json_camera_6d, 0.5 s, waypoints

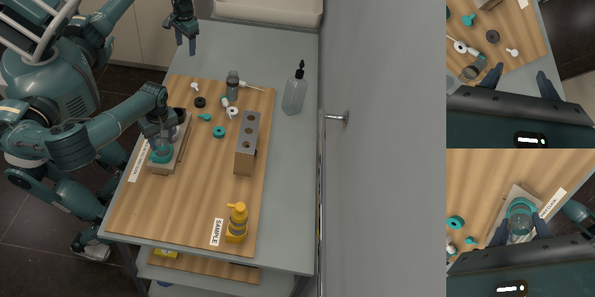R -198 -19 1153, -4 62 78, -83 41 -37, 48. L -138 -375 1331, -3 63 77, -64 -61 48, 70. Base. Camera 1004, 3 -63 -78
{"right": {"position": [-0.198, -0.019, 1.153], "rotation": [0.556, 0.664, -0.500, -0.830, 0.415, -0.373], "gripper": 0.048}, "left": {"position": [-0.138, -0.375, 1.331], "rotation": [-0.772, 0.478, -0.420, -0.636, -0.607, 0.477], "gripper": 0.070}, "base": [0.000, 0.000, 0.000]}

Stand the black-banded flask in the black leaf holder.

{"right": {"position": [-0.197, -0.042, 1.123], "rotation": [0.564, 0.659, -0.498, -0.825, 0.420, -0.378], "gripper": 0.065}, "left": {"position": [-0.051, -0.335, 1.330], "rotation": [-0.925, 0.273, -0.263, -0.378, -0.722, 0.580], "gripper": 0.065}, "base": [0.000, 0.000, -0.001]}
